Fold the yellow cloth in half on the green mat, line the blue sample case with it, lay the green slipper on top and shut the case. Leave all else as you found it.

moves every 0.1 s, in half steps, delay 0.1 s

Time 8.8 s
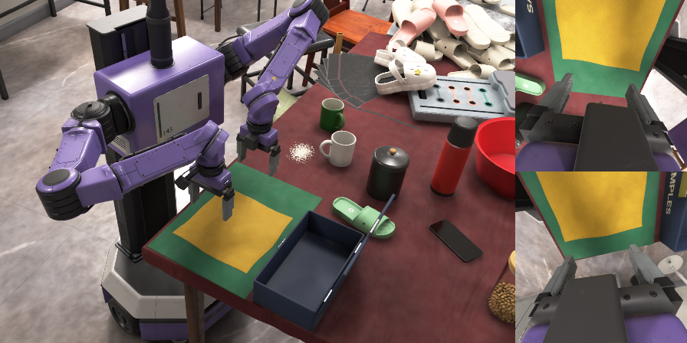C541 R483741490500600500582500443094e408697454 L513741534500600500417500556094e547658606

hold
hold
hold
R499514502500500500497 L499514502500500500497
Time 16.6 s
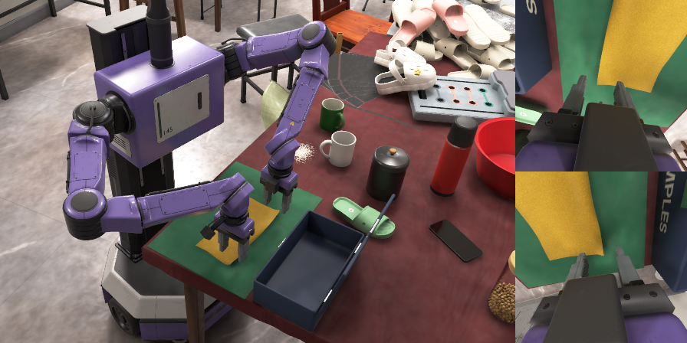C541 R497768479500600500583500444050e417712455 L527768524500600500417500556050e552672593

R497482501
hold
hold
hold
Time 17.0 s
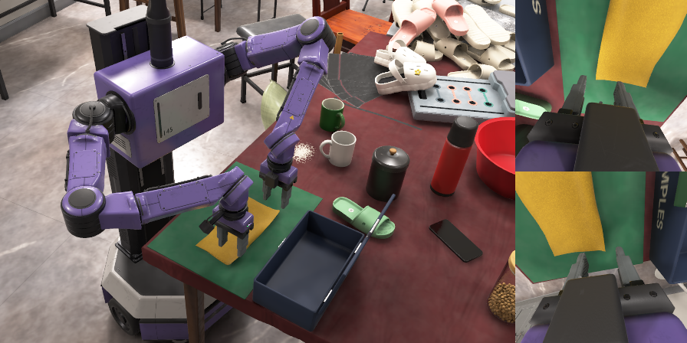C541 R497766479500600500583500444050e417711455 L527766524500600500417500556050e552670594

R499512502502500504500 L497512501502500501500e507514495
R496528502505500507500 L495528501504500505500e509524489
R493550505507500511500 L494550503507500511500
R491564504509500512500 L494564503510500515500
R493564505507500511500 L493564505
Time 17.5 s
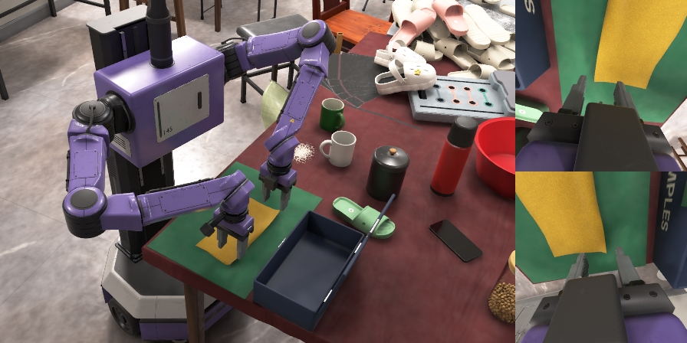C541 R496770479496600502583505444050e418713455 L526770524496600502417496556050e554675592

R494554503e506528506 L494554503505500507500
R496538502502500504500 L496538502502500504500
R497524501 L499524502
L500514500
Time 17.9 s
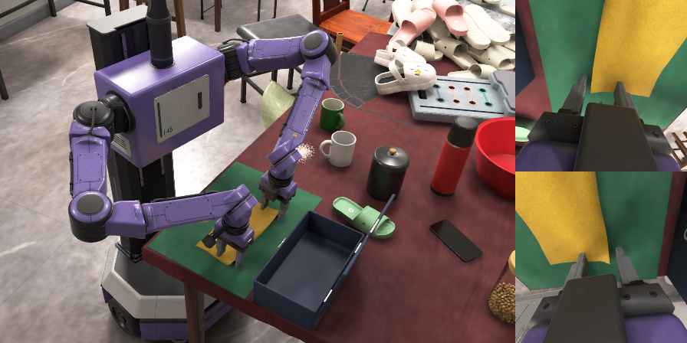C541 R495779480492600505582510444050e419717456 L526778525492600505417490556050e554679589

R500506500 L500506500
hold
hold
hold
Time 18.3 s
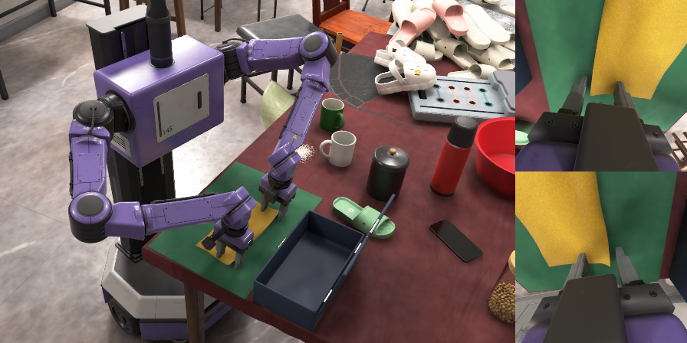C541 R495779480492600505582509444050e419717456 L526779525492600505417491556050e554679589

hold
R500504500502500501491 L500504500502500501490
R498504503 L496504502
R494504506501500503486 L491504504502500501486
R489504507 L489504507
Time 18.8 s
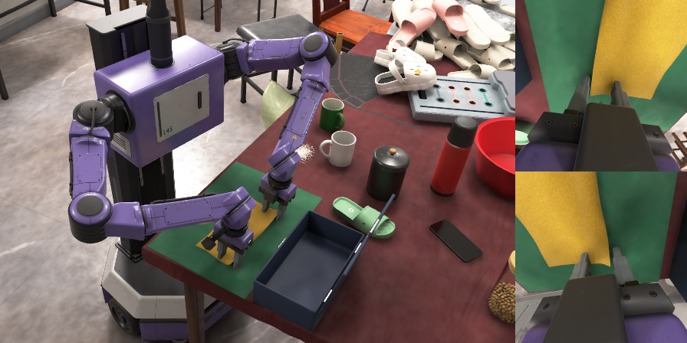C541 R495779480492600505582509444030e419717456 L525779525492600506417490555030e554679588

R486502508502500501490 L485502510499500502490
R484504512502498501500 L484502512
R485502510502500501490 L482502511499500502490
R485502510 L485502510
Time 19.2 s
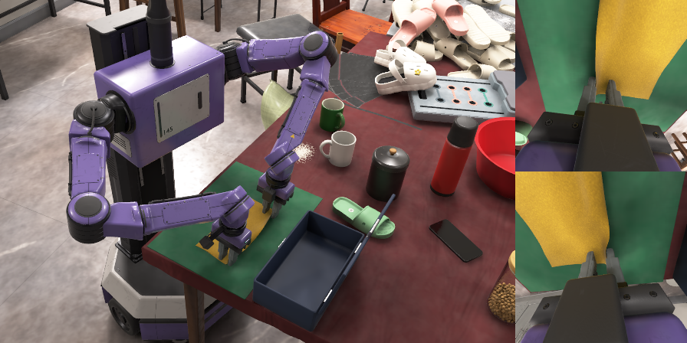C541 R493779481492600505582510444012e417717456 L524779526492600505417491555012e554679589

R485504510499500502494 L487502511502500501494
R485504510500500500494 L487502511502500501494
R484510512 L485506510
R485510510 L489504507
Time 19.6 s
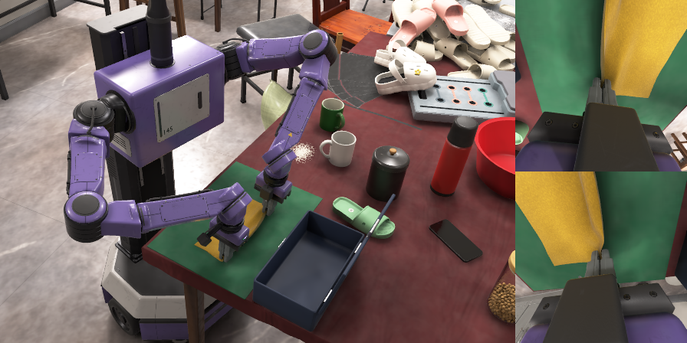C541 R492778483493600505582509444004e416716455 L522779528492600505417490555006e554678589

R490508501 L493504505
R493506500501500503500 L495504504500500500490
hold
hold
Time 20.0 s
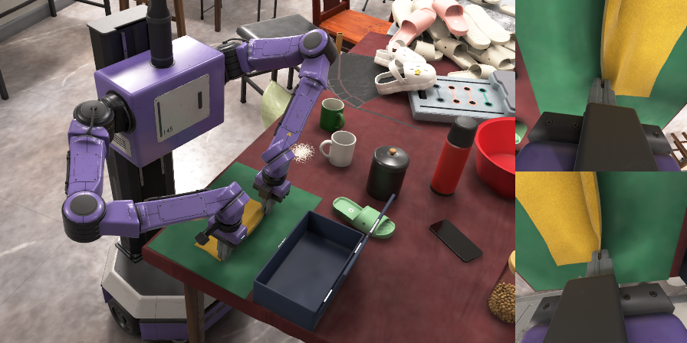C541 R491778483493600505582509444004e415716455 L521779528492600505417491555004e554677589

hold
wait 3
R495498501 L495498504
R495484501500500500500 L495486504500500500500
R492460502498500496500 L493460505499500497500
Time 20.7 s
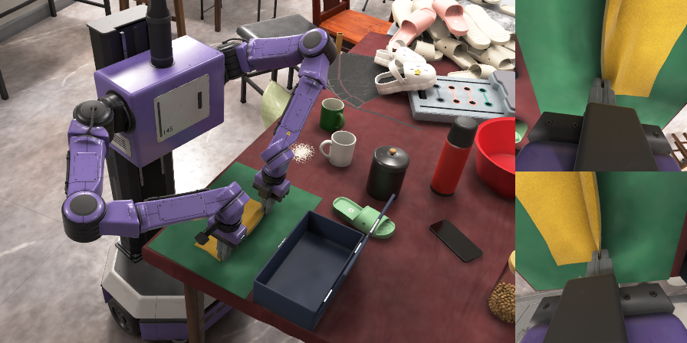C541 R491778483492600505582509444003e415715455 L521778528492600505417491555003e553677589

R494430503496500495500e485468494 L493434505496500495500
R493404505493500492500e483456493 L493406505495500493500e486444536
R493390505493500492500e482450494 L494388503493500492500e482440543
R493388496493500492500e480448495 L494388494494500490500e477442535
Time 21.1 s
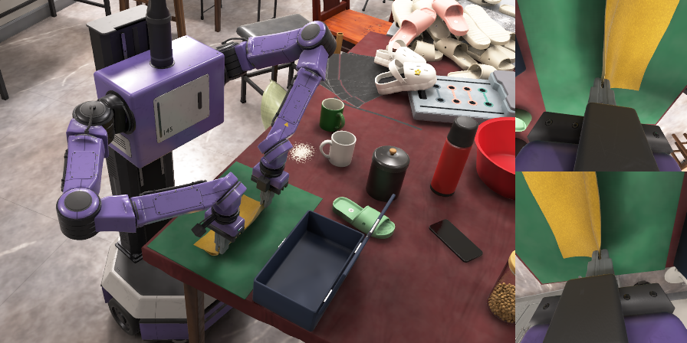C541 R490768483495600503583506444003e412709454 L520768529495600503417494556003e552669594

R493398480493500492500 L494398478494502490500e473450519
R492426449495502493500 L498424448494504490500e472468484
R494454423495504493500 L500452417495504493500e471488451
R493476399495506493500 L502476393495506493500e471504426
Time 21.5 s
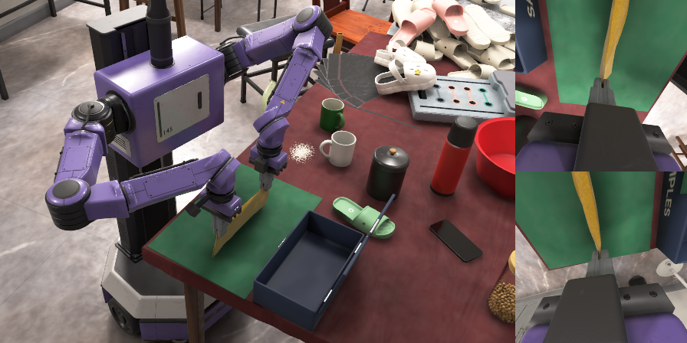C541 R489753480500600500583500444003e408704454 L520753525500600500418500557003e547663594

R495490393496506495500 L503490386e470516416
R496496407496504495500 L501494402496504495500e475518428
R496498431 L502498428496504495500
R498500460 L502500457
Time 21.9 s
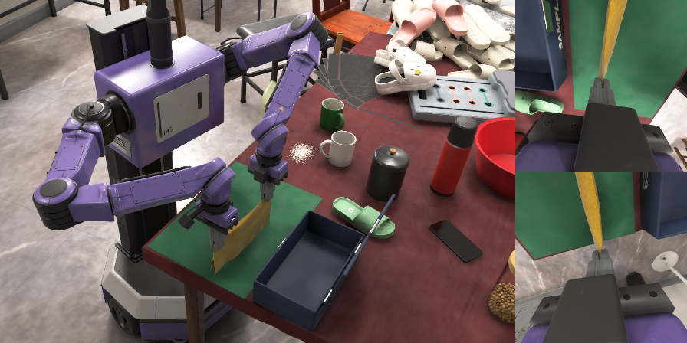C541 R488751464503600498581496441003e403704454 L520750508503600499419503559003e543665582

R499500481498502499500
hold
hold
L500500500
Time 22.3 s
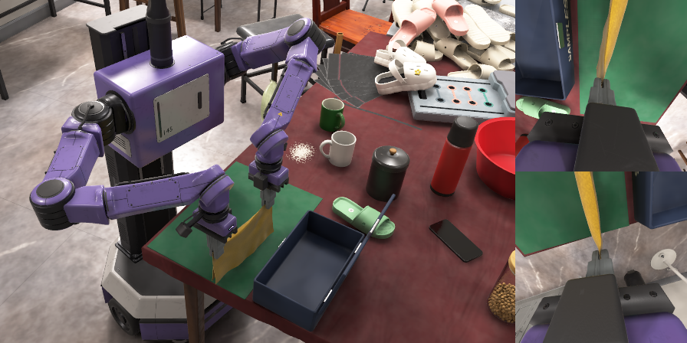C541 R488751460504600497580495441003e403704454 L520750504504600497420505559003e543666581

hold
hold
hold
B503500508
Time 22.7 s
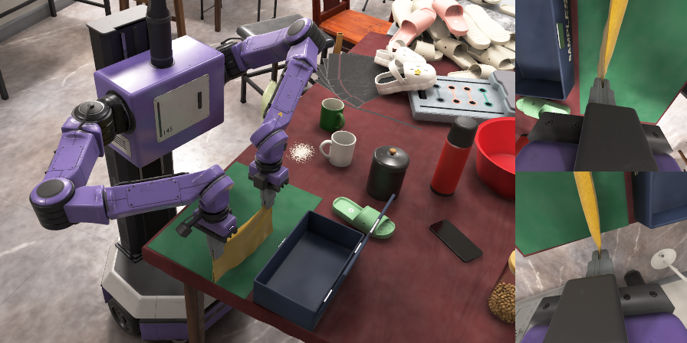C541 R488751460504600497580495441003e403704454 L520751504504600497420505559003e543666581

B508500522
B513500536
B513500537
B508500524
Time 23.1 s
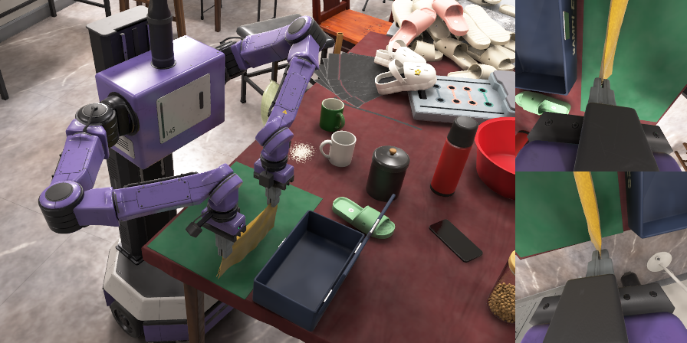C541 R498751462504600497584495446003e416704449 L527750508505600497416505554003e545666586

hold
R493496500
hold
hold
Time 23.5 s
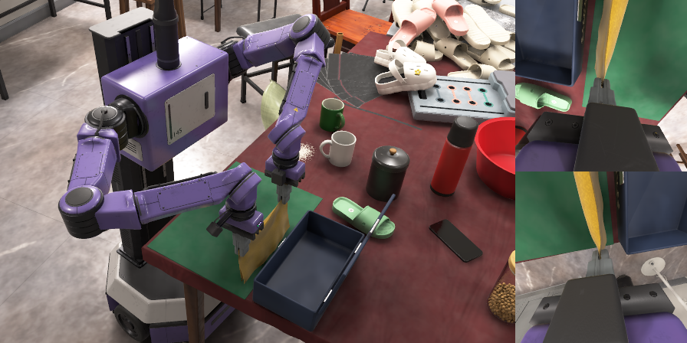C541 R502750463504600497585495448003e418704448 L530750510505600497414505552003e546666587

hold
hold
hold
hold
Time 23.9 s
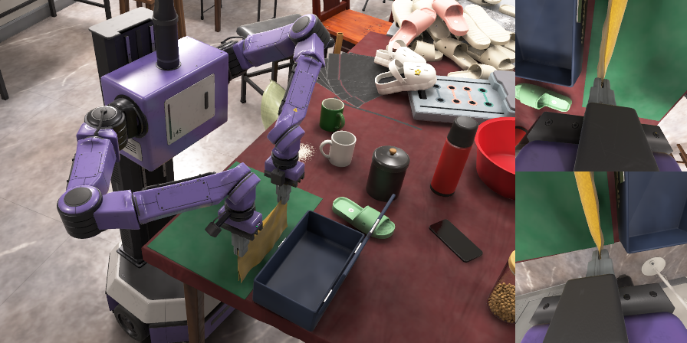C541 R502751463504600497585495448003e418704448 L531751509504600498415505552003e546666587

hold
hold
hold
hold
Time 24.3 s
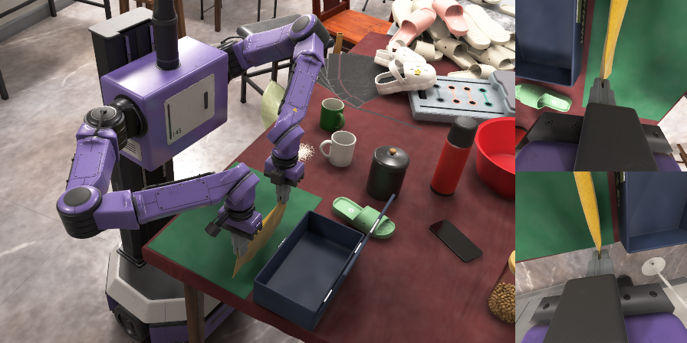C541 R502751463504600497585495448003e418704448 L531751509504600498415505552003e546666587

hold
hold
hold
hold
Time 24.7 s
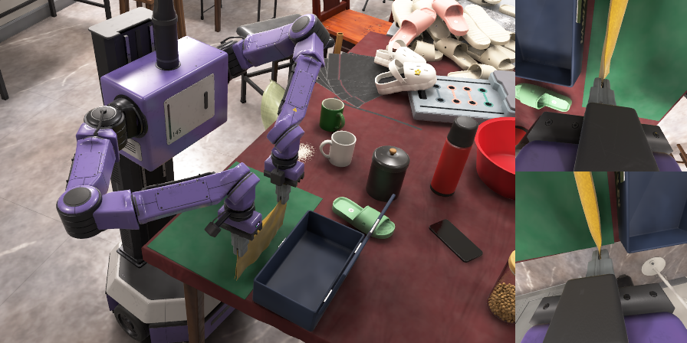C541 R502751463504600497585495448003e418704448 L531751509504600498415505552003e546666587

hold
hold
hold
hold
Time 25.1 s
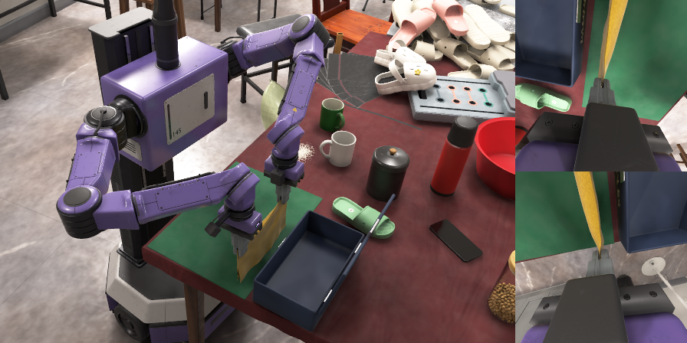C541 R502751463504600497585495448003e418704448 L530751509504600498415505552003e546666587

hold
hold
hold
hold
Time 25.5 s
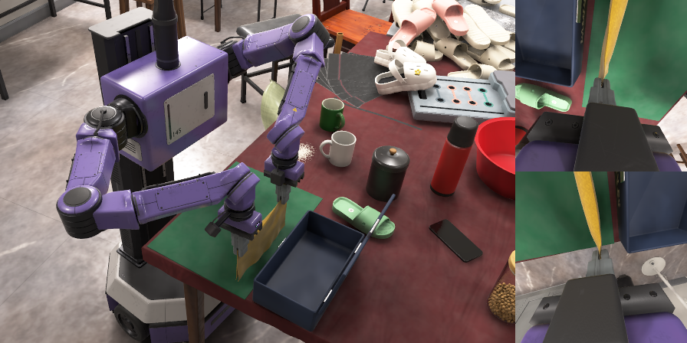C541 R502751463504600497585495448003e418704448 L530751509504600498415505552003e546666587

hold
hold
hold
hold
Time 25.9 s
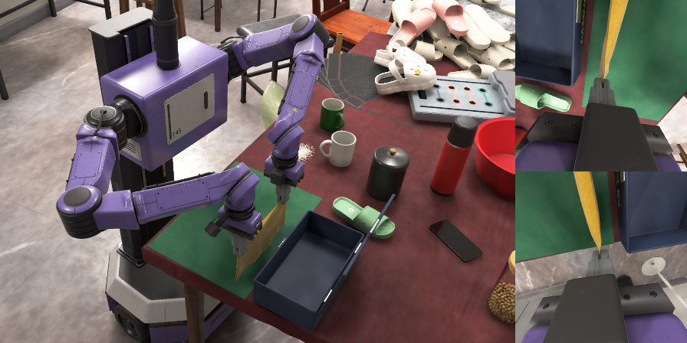C541 R502751463504600497585495448003e418704448 L530751509504600498415505552003e546666587

hold
hold
R510498494499500497500 L510498494499500497500
R525494489498500496500 L525496489498500496500
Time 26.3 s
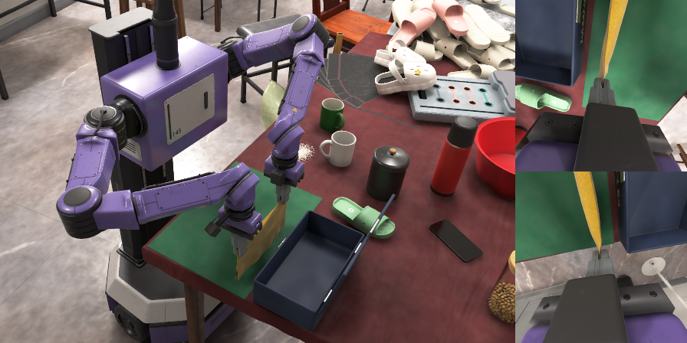C541 R502751463504600497585495448003e418704448 L530751509504600498415505552003e546666587

R551490476495500493500 L549490475495500493500
R573488466493498489500 L571488465493500489500
R588496456490498485500e554512506 L588494456490498485500e504516489
R592506452489498482500e553520508 L592506452489498482500e506522485
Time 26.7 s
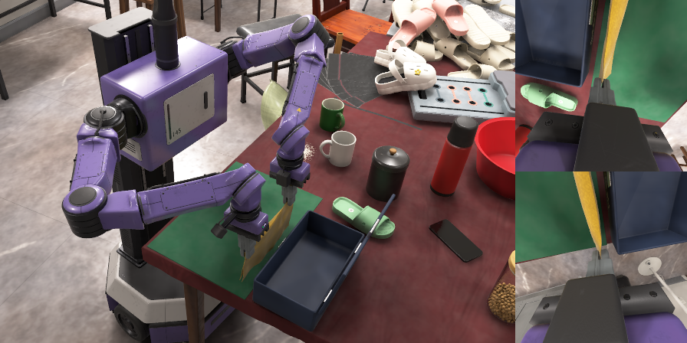C541 R510749459508600495585490449003e424704449 L538749506508600495415509552003e546667586

R588524451489500480500e548530509 L590524452489498480500e507530481
R583540453489500480500e541536510 L583540453487500479500
R576554456489500480500 L574554455488500481500
R570560459489500482500 L568560458488500481500
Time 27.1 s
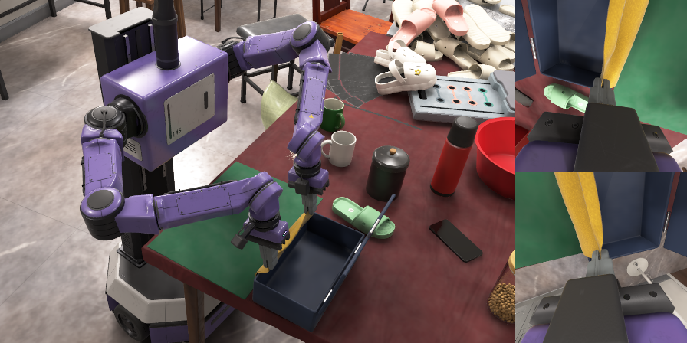C541 R524753452518598490584480450003e432709450 L552753498518598490416521550003e547672583

R564564461489500482500 L563564463490500485500
R558566464490500485500 L559566465490500485500
R551568467491500488500 L553566468493500489500
R546568471494500490500e530540515 L547568470494500490500
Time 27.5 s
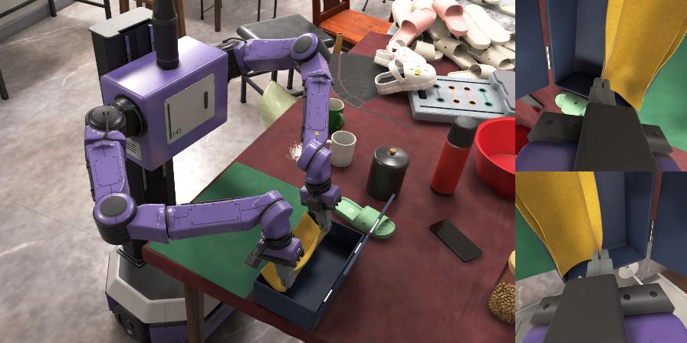C541 R534763446526595485582470451003e436714452 L562763493526596485418530549003e547679578

R543564474495500493500 L543564474495500493500
R539558476 L539558476496502495510
R534544481 L533544480498500496504
R528532484499500497512 L527530485498500499507
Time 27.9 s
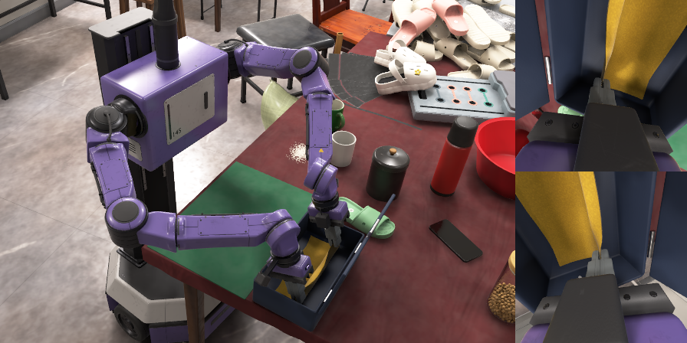C541 R541772442529594483581466452003e441719455 L569772488529594483419534548013e547687573

R518516489 L518516489498500499500
R511506493498500499512 L508506493498500499512
R504498498
R501496498498500499503 L500496500500500500503
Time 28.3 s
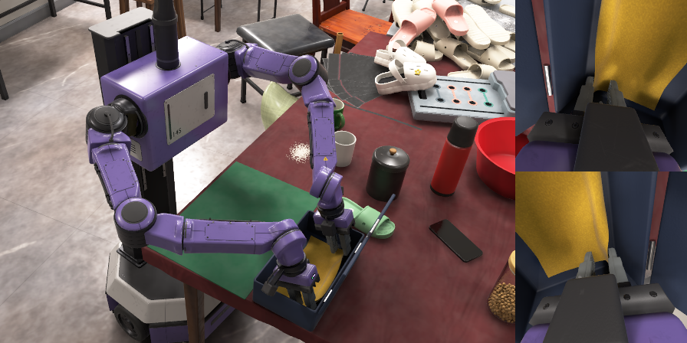C541 R544775440529594483581466452027e444719456 L571775487529594482419534548027e546689572

R500496500 Le504504505
R500496500 L500494500
hold
L500498500
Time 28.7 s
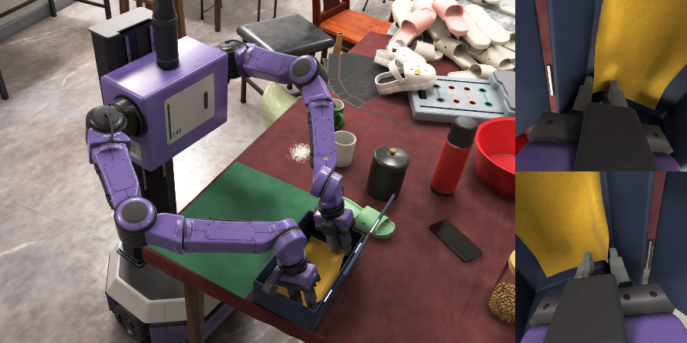C541 R544775440530594482581465452030e444719456 L571775487529594483419534548030e547689573

hold
hold
R496488502 L496488502
R493472505 L493472505
R482444511502500501500 L482442511
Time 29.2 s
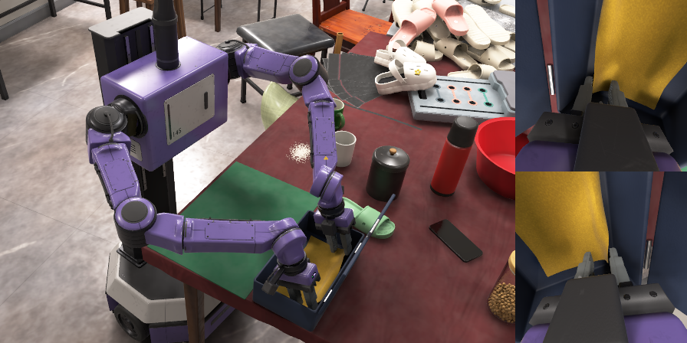C541 R543773440530594482580465452030e443719455 L571774487529594483419534548030e547688573

R474416517e478470485 L475416516502500501500
R462394522503500506500e475460483 L464394523502500504500e502434533
R456382525507500508504e477450484 L458384529504498509503
R452390519507500511500e477454487 L461394535503492511500
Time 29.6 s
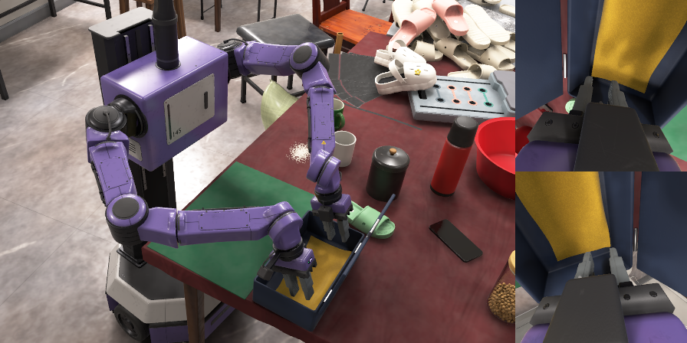C541 R538759443528595483581467451034e439713453 L566759490528594483419533548033e547679578

R453406510510500510506 L472414541499484513507
R456432496513498510500 L486446548496472511500
R460452482515498506507 L501474551491462511506
R462468474516498505500 L510494554487454511500
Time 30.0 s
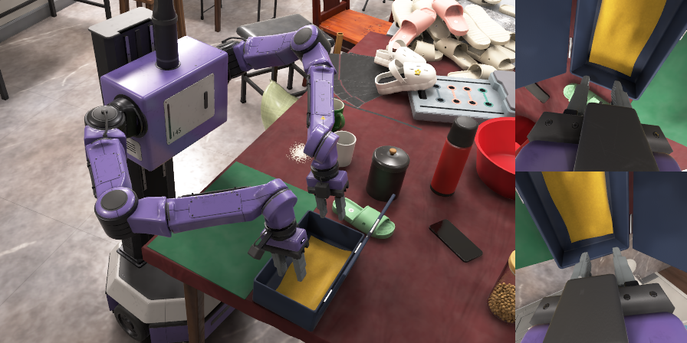C541 R531747443524597489583474450047e436707451 L563748496524596484412528538046e548671585

R465474468516498505506 L515502555485452510507
R465478468516498505500 L515504555485450510500
R465478468514498504507 L516504556485450510507e509480552
R463478467514498504500 L516502556485450510500
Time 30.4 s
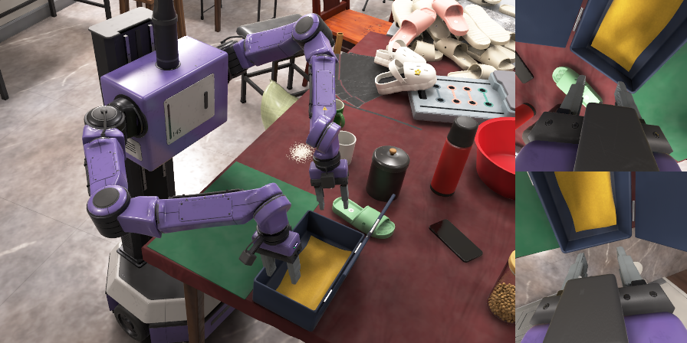C541 R526743438521598497584480449060e432705450 L565749505524596483404526511060e549666593

R465478468515498502506 L516504556485452510506
R463476467516500505500 L515504555485452510500
R465476468517500503507 L515504555485452510506
R465476468514498504500e493494496 L516504556485452510500
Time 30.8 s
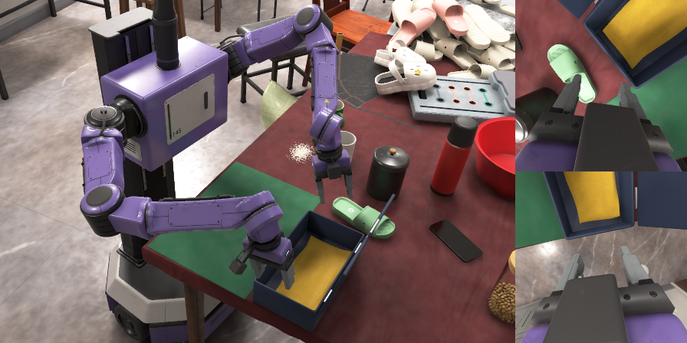C541 R520739433520598506584486448073e430704450 L568749513523595481404520483072e549663601

R465478468514498504506e494498499 L516504556485452510507
R463478467514498504500 L516504556485450510500
R463478467514498504507 L516504556485450510507e498486547
R464476466514498504500 L516504556485450510500e498488547
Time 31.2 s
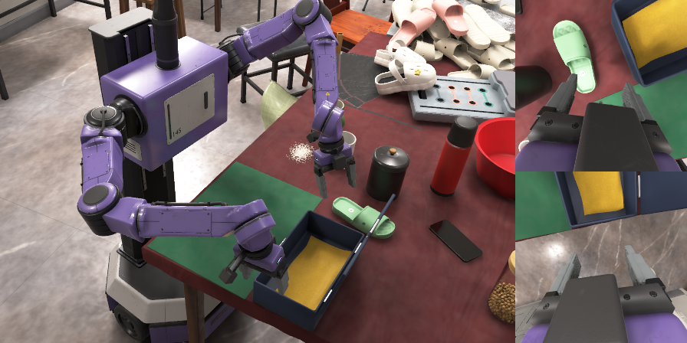C541 R515736428518597514585492448086e429703450 L570750522524595479411513457086e549660608

R465478468514498504506 L516504556485452510506
R467478469514500504500 L517506554486454508500
R469478470514500504500 L519512548486456508500
R473482475512500503500 L523532532489462507500
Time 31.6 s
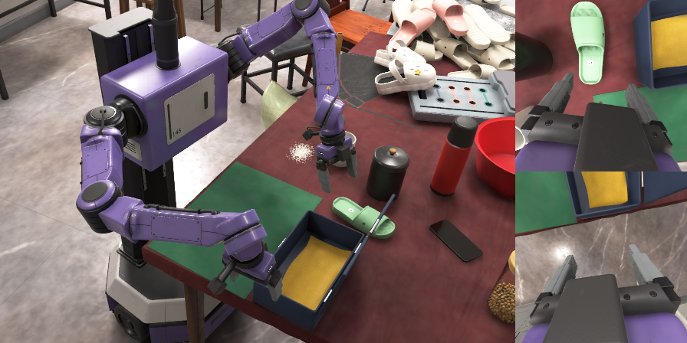C541 R510732423516596521586497448092e429701450 L573751530525594478424504435092e548658615

R480486482 L526550515493472505500e509514492
R490492490 L525560501496484502500
L523556492
L514536492
